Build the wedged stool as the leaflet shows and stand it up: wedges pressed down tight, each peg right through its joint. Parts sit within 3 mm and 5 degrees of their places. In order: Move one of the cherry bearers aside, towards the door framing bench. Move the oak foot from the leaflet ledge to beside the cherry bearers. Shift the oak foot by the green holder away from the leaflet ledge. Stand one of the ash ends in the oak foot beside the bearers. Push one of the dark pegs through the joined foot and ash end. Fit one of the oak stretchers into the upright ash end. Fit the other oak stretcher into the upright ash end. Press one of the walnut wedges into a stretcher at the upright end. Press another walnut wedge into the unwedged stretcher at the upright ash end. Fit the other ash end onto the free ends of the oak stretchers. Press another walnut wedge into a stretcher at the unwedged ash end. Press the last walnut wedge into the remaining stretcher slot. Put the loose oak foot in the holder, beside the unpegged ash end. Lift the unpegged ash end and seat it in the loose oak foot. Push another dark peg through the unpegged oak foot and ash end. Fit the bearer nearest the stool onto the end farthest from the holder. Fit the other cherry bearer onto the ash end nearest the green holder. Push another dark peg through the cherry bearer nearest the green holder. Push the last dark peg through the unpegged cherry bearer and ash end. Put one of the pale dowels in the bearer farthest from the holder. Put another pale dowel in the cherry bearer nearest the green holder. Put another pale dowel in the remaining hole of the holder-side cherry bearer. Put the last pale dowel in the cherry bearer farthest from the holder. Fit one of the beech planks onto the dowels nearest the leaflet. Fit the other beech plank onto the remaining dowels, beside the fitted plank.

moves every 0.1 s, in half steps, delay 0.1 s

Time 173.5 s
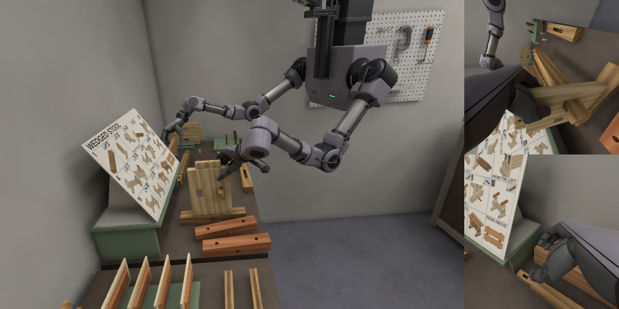C524 R426600526512587451403499474053t515513624i524581625m505581625r486582621l465582609e522574569 L486601447429571497501497400018t515471624i522438625m505437625r488438621l469441609e583594458

L501500498500502500500
B501498501
L501500498503500500500
Lt503474491r500508496
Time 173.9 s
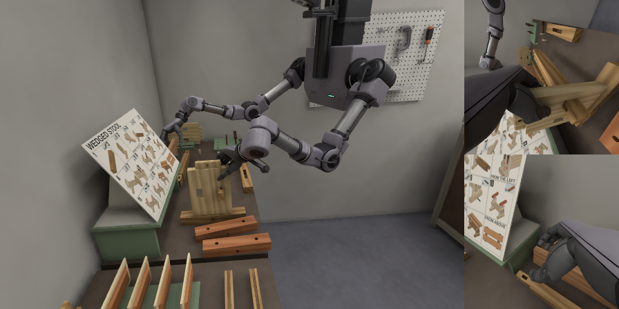C524 R425600526512587451403499474053t515513624i524581625m505581625r486582621l465582609e521574569 L486601447429571497500497400018t515471624i522438625m505437625r488438621l469441609e582594458

hold
hold
Lr500507497
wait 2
R501508508503502500500 L500500500500500500500
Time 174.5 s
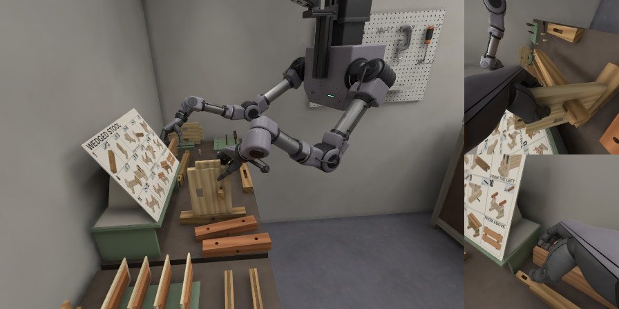C524 R425600526512587451403499474053t515513624i524581625m505581625r486582621l465582609e521574569 L486601447429571498500497400018t515471624i522437625m505437625r488438621l469441609e582594458

R502518520504504501500
R506534539507508501500
R509548555513512500500
R512558567517514501500
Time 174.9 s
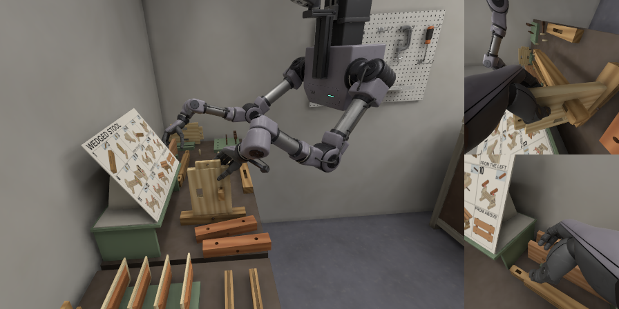C524 R426607534509589456402500480053t515513624i524581625m505581625r486582621l465582609e524579572 L486601447429571497500496400018t515471624i522437625m505437625r488438621l469441609e582594459

R514560574517514501500
R517558577517514501500
R518554572519514503500
R508554562516512503500
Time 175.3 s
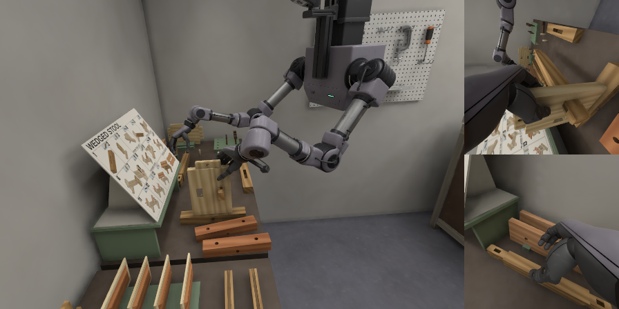C524 R429620551503595468400500491053t515513624i524581625m505581625r486582621l465582609e531588579 L486601447429571497500497400018t515471624i522437625m505437625r488438621l469441609e582594459

R498552546512508502500
R489538525507504501500
R488524511504502501500
R490510502
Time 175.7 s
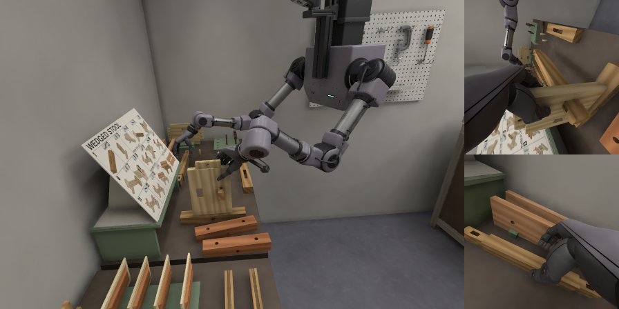C524 R427629558501596474400500495053t515513624i524581625m505581625r486582621l465582609e532589581 L486601447429571497500496400018t515471624i522437625m505437625r488438621l469441609e582594459

hold
hold
hold
R500508497
R501518496
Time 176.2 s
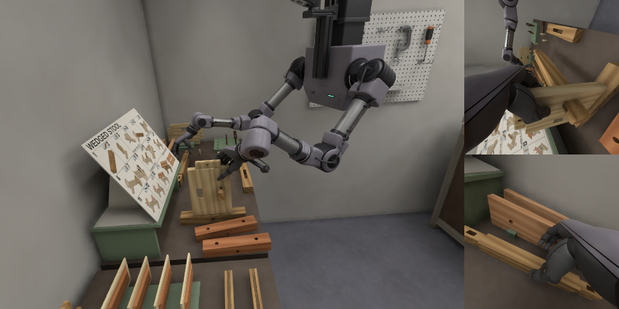C524 R427629557501597474400500495053t515513624i524581625m505581625r486582621l465582609e531589581 L486601447429571497500496400018t515471624i522437625m505437625r488438621l469441609e582594459

R502530491 Li499514495m500507497r500506497
R502540488500502500500
R502538488
R501532490 Lr500505498
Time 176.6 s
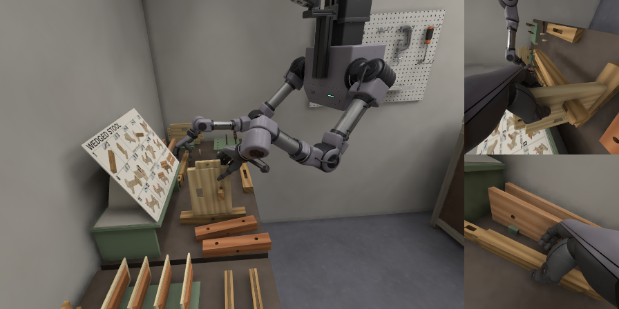C524 R427636556501597474400500495053t515513624i524581625m505581625r486582621l465582609e532589579 L486601447429571497500496400018t515471624i522437625m505437625r488438620l469441609e582594459

R500522494
R501514496
R500506497
hold
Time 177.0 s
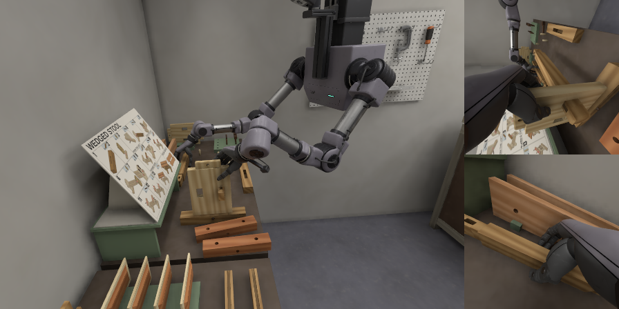C524 R427641554501597474400500496053t515513624i524581625m505581625r486582621l465582609e532589578 L486601447429571497500497400018t515471624i522437625m505437625r488438620l469441609e582594459

hold
hold
R500500500t500502500i500498500m500498500r500498500l500498500
Rt500505500i500495500m500495500r500495500l501495500
Rt500505500m500495500l501495500
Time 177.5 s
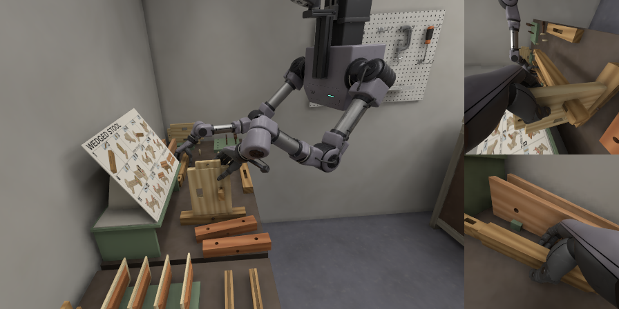C524 R427641554501597474400500496049t515515624i523579625m505579625r486579621l465579609e532589578 L486601447429571497500497400018t515471624i522437625m505437625r488438620l469441609e582594459

Rt500504500i500495500m500495500r500495500l501495500
Rt500504500i500496500m500495500r500495500l501495500
Ri500496500m500495500r500495500l501495500
Rt500504500i500496500m500495500r500496500l501495500
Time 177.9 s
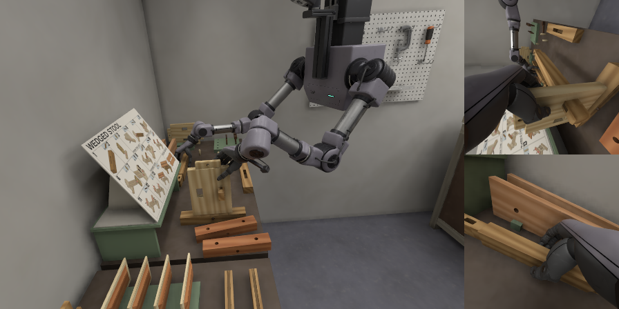C524 R427641554501597474400500496038t515520624i523573625m505572625r487573621l467573609e532589578 L486601447429571497500497400018t515471624i522437625m505437625r488438620l469441609e582594459

Rt500504500i500496500m500495500r500496500l501495500
Rt500504500i500496500m500495500r500496500l501495500
Rt500504500i500496500m500499500r500496500l501495500
Rt500504500i500496500r500496500l500501500 Lr500504499
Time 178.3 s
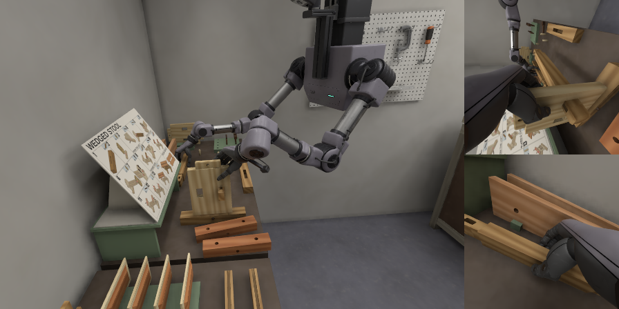C524 R427641554501597474400500496030t515523624i522569625m505568626r487568621l468567609e532589578 L486601447429571497500497400018t515471624i522437625m505437625r488438620l469441609e582594459

Rt500499500i500496500r500496500l500501500
Rt500506498i500498499m500497499r500499500l500499500
Rt501519495i499492498m500494498r500498499l500499500
Rt503531490i499487496m500491497r500496499l500498500
Rt503532489i499485495m500491497l500498500
Ri499484495
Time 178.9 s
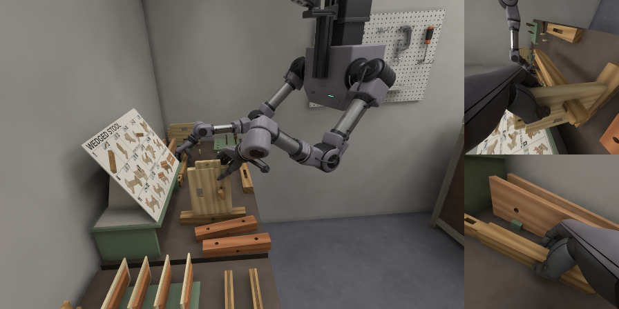C524 R427641554501597474400500495026t515526624i522567625m505567625r487567622l468567610e532589578 L486601447429571497500497400018t515471624i522437625m505437625r488437621l469441609e582594459

Rm500490497l500497500
Rr500495499
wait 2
R500492500 Li499515494m500508496
R500482500
R497462500t503532488m500491497l500497499
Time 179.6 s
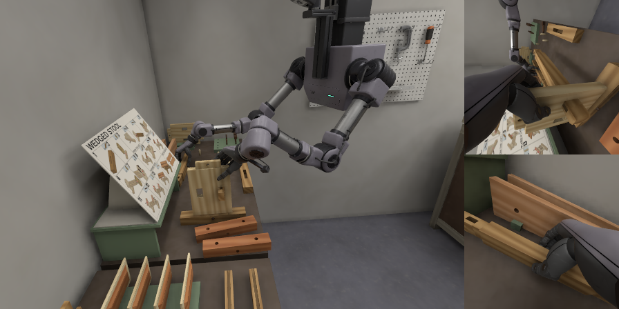C524 R428639554501597474400500495026t516525624i522567625m505567625r488566622l468566610e532589578 L486601447429571497500497400018t515471624i522437625m505437625r488437621l469441609e582594459

R497446503
R498434514
R498428527r500495499l499499500
R496422536
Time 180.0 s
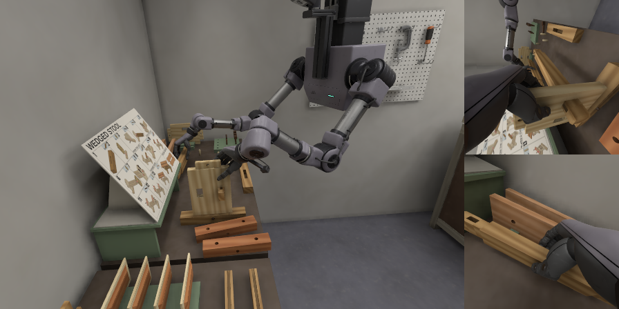C524 R427626557501597474400500496026t516525624i522567625m505567625r488566622l468565609e532589581 L486601447429571497500497400018t515471624i522437625m505437625r488438621l469441609e582594459

R496414536
R498406524
R502400510
R510400498
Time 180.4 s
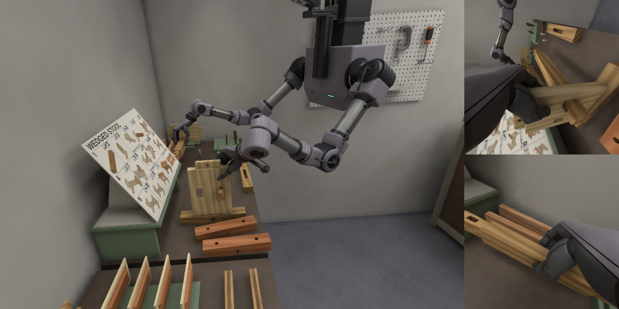C524 R427606563500597474400499496026t516526624i522567625m505567625r488566622l468565609e528586585 L486601447429571497500497400018t515471624i522437625m505437625r488437621l469441609e582594459

R519412490
R533432476500498500500
R544460463
R541484464500498497500
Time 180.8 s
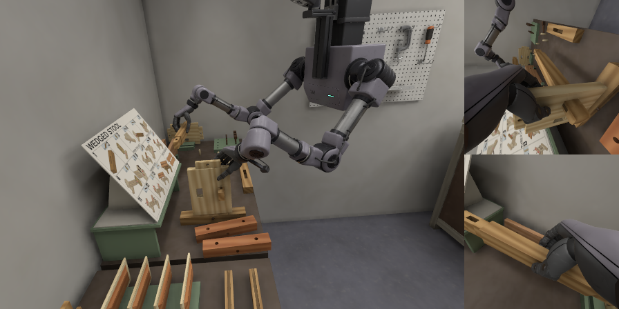C524 R434592558500597474400499495026t516526624i522567625m505567625r488566622l468565609e528586582 L486601447429571497500497400018t515471624i522437625m505437625r488437621l469441609e582594459

R530494473
R516498484498498499500
hold
hold
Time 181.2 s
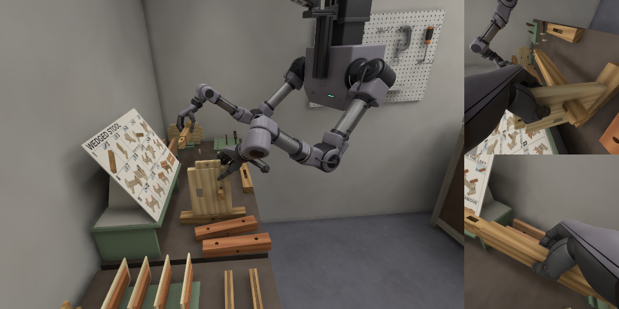C524 R438592554501596474400500494026t516526624i522567625m505567625r488566622l468565609e530588580 L486601447429571497500497400018t515471624i522437625m505437625r488438621l469441609e582594459

Rr500494498l499499500
Rl499499500
Rl499499500 L497500500
Rl499499500 L496500502 B499502500
Rl499499500 L493500505 B498504500
Rl499499500 L491500505 B497505500
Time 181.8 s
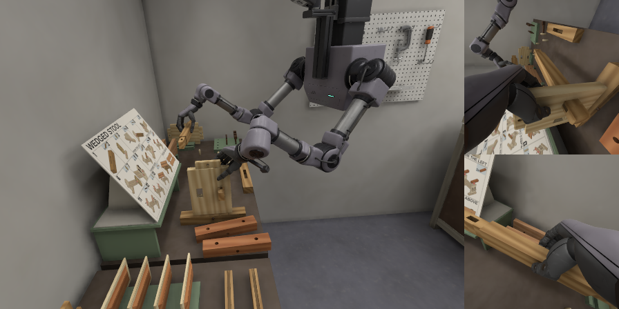C524 R439592554502596473400500494026t516526624i522567625m505567625r488566622l468565609e531588579 L486601447429571497500497400018t515471624i522437625m505437625r488438621l469441609e582593459

Rl499499500 L489500507 B497505499
Rl499498500 L489500509 B496506499
Rl499498500 L487500510 B495508500
Rl499498500 L484500510 B495509500
